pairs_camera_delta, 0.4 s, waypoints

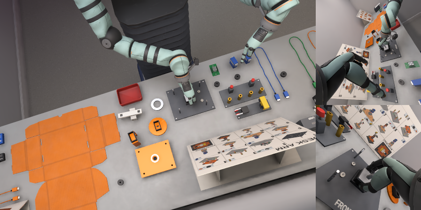R 145 -34 1156, 14 34 93, 27 89 -37, 30, tips 13 17 104, 20 59 105, 5 59 105. L 345 -199 958, 15 33 93, 66 -73 16, 61, tips 13 10 103, 13 -88 104, 5 -37 63. Base. Camera 1124, -15 -33 -93

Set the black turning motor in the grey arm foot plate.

R: position x=+0 y=+0 z=+0 rotation rx=+0.6 ry=+0.5 rz=+0.1 grip=+2 thumb thumb_x=+0 thumb_y=-2 thumb_z=+0 index index_x=+0 index_y=+2 index_z=+0 middle middle_x=+0 middle_y=+1 middle_z=+0 | L: position x=-21 y=+2 z=+50 rotation rx=-1.7 ry=-4.5 rz=-12.4 grip=-21 thumb thumb_x=+0 thumb_y=-16 thumb_z=+1 index index_x=+0 index_y=+14 index_z=+1 middle middle_x=+0 middle_y=+0 middle_z=+0 | base forward=+0 left=-1 turn_left=+0.0
